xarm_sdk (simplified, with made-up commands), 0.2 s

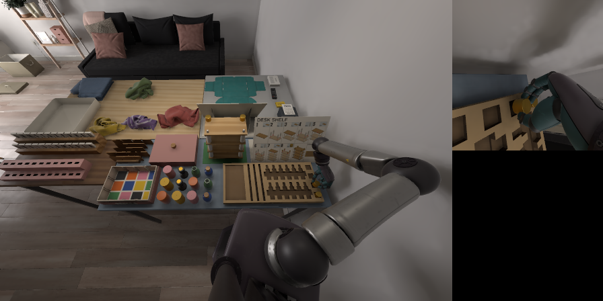R 472 -176 65, -32 12 -94, -37 -93 1, 23, tips 15 28 124, 24 66 125, 6 66 125, -10 43 56, -22 42 51. Camera 7 179 869, 49 20 -84, 38 -92 0
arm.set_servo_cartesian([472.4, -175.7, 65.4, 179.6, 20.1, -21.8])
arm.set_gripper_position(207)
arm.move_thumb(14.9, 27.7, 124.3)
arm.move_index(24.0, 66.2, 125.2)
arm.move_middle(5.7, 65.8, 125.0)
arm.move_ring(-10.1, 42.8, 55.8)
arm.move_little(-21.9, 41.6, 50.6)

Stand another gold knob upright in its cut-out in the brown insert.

arm.set_servo_cartesian([471.5, -174.0, 63.7, 179.6, 20.1, -21.8])
arm.set_gripper_position(75)
arm.move_thumb(15.9, 38.0, 121.7)
arm.move_index(23.1, 60.1, 123.6)
arm.move_middle(5.7, 61.5, 122.8)
arm.move_ring(-10.2, 43.1, 55.7)
arm.move_little(-21.2, 40.8, 51.2)
